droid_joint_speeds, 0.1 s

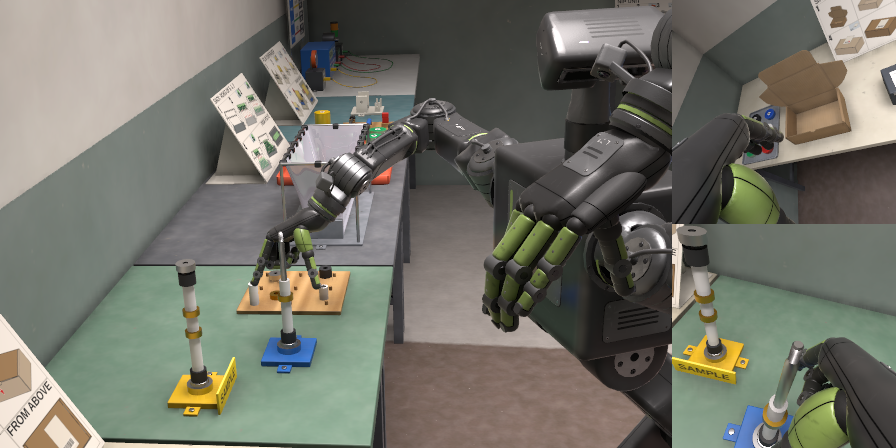R joints 57 95 -62 135 55 -54 92, 408 -326 148, 21 39 -90, 87 -50 -1, 70, tips 15 -11 123, 15 104 124, 7 43 73, -10 41 62, -21 39 58. L joints 26 116 14 93 115 -90 9, 326 461 457, 0 0 -100, -100 0 0, 96, tips 15 12 123, 21 -106 124, 4 -106 125, -13 -107 122, -28 -104 102. Torso joints 354. Base. Camera 657 1010 757, -24 -91 -35, -96 27 -5

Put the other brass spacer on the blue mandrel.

[0.01, 0.23, 0.01, -0.01, 0.19, 0.17, -0.17, 0.38, 0.001, 0.063, 0.004, 0.000, -0.068, 0.008, 0.000, 0.000, 0.000, 0.000, -0.004, 0.011, 0.000, 0.000, 0.000, 0.01, 0.00, 0.00, 0.00, 0.00, 0.00, 0.00, 0.00, 0.000, 0.000, 0.000, 0.000, 0.000, 0.000, 0.000, 0.000, 0.000, 0.000, 0.000, 0.000, 0.000, 0.000, 0.000, 0.000, 0.000, 0.000, 0.00]
